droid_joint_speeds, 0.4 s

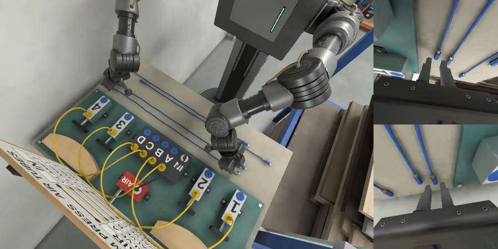R joints 100 17 -141 72 -71 3 -131, 615 -411 36, 4 -53 -85, 100 8 0, 21. L joints 100 1 -142 70 -75 15 -114, 597 275 37, -1 53 -85, -100 -3 0, 21. Torso joints 740. Base. Camera 865 160 768, -37 -20 -91, -59 80 7

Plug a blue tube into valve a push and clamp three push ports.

[-0.15, 0.03, 0.15, -0.12, -0.06, -0.12, -0.08, 0.81, -0.10, -0.04, -0.04, -0.11, 0.04, -0.01, -0.02, 0.81, -0.002, 0.000, 0.000, 0.000]
